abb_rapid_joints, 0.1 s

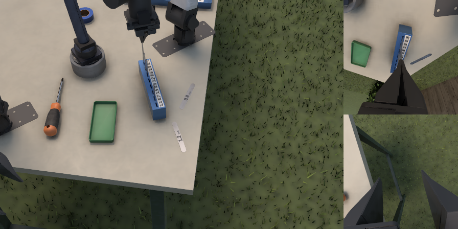R joints -34 -8 124 58 61 108, 346 -349 115, 36 35 -87, 65 -76 -4, 75. L joints 73 -20 116 76 102 54, 117 118 140, 25 -8 -97, 32 95 0, 0. Camera 898 -306 970, -50 34 -80, 55 83 0
T_ROB_R: MoveAbsJ [-34.1,-8.4,124.1,57.9,60.6,107.7], vmax, fine, tool0;
T_ROB_R: g_MoveTo 75.0;
T_ROB_L: MoveAbsJ [73.2,-20.2,115.8,75.7,102.4,53.6], vmax, fine, tool0;
T_ROB_L: g_MoveTo 0.1;

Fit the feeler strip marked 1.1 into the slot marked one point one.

T_ROB_L: MoveAbsJ [73.6,-18.9,111.1,78.7,102.4,53.6], vmax, fine, tool0;
T_ROB_L: g_MoveTo 0.0;
